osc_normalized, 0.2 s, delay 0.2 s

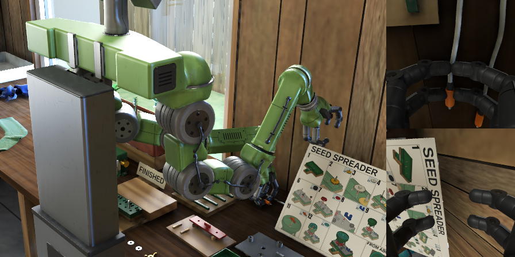R 592 -297 1152, 63 -12 -77, 77 -3 64, 41, tips 19 -28 131, 18 29 131, -18 29 131, -18 -29 131. L 568 -90 827, 6 -1 -100, 100 -8 6, 0, tips 18 7 129, 18 -6 130, -18 -11 129, -18 10 129. Base. Camera -746 -1068 1798, 65 65 -40, 72 -70 2

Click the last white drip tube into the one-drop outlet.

[0.002, 0.005, -0.003, 0.000, 0.000, 0.000, 0.34, 0.000, 0.000, 0.000, 0.000, 0.000, 0.000, 0.000, 0.000, 0.000, 0.000, 0.000, 0.000, 0.025, 0.067, 0.246, -0.108, -0.167, -0.015, 1.00, 0.000, 0.000, 0.000, 0.000, 0.000, 0.000, 0.000, 0.000, 0.000, 0.000, 0.000, 0.000, 0.000, 0.000, 0.000]
